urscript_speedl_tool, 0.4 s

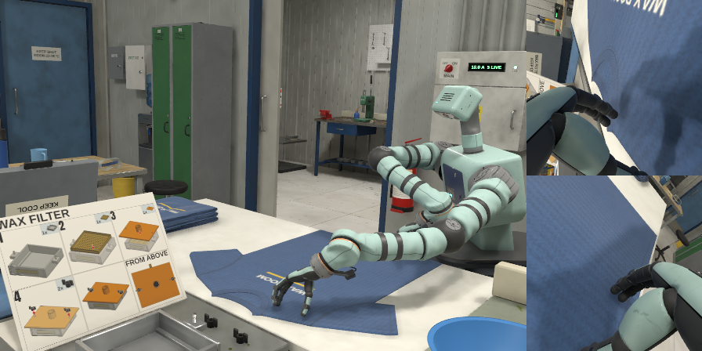R 486 560 1615, 0 100 0, -73 -1 69, 66, tips 13 0 104, 18 79 106, 3 79 105. L 83 560 1182, -31 88 -36, 79 3 -62, 66, tips 13 0 105, 17 -79 106, 4 -78 105. Base. Camera 1386, 1 19 98, 100 -3 0

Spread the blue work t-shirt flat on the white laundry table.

speedl(in_tool([-0.003, -0.008, 0.027, 0.00, 0.00, 0.00]), a=5) # right
rq_move(46) # right
set_thumb([0.000, 0.000, 0.000]) # right
set_index([0.000, 0.000, 0.000]) # right
set_middle([0.000, 0.000, 0.000]) # right
speedl(in_tool([0.012, 0.000, 0.025, 0.01, 0.02, -0.01]), a=5) # left
rq_move(46) # left
set_thumb([0.000, 0.000, 0.000]) # left
set_index([0.000, 0.000, 0.000]) # left
set_middle([0.000, 0.000, 0.000]) # left
set_base([0.000, 0.000, 0.000])
